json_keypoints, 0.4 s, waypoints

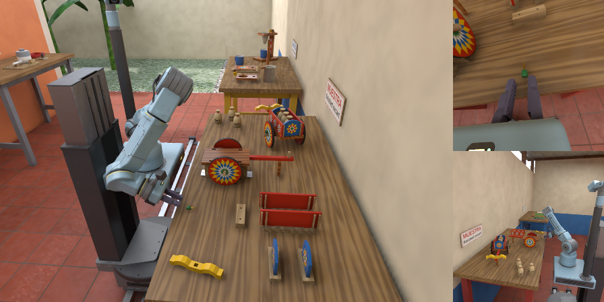R 297 -380 36, 88 0 -48, -1 -100 0, 20. Base. Camera 523 -1085 637, -8 86 -50, 100 8 -1
{"arm": {"points": [191.7, -379.8, 93.0, 297.3, -360.2, 35.7, 297.0, -400.5, 35.5]}, "base": [0.0, 0.0, 0.000]}

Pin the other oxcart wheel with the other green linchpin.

{"arm": {"points": [186.1, -380.0, 80.5, 294.7, -359.9, 29.4, 294.6, -400.2, 29.2]}, "base": [0.0, 0.4, 0.000]}
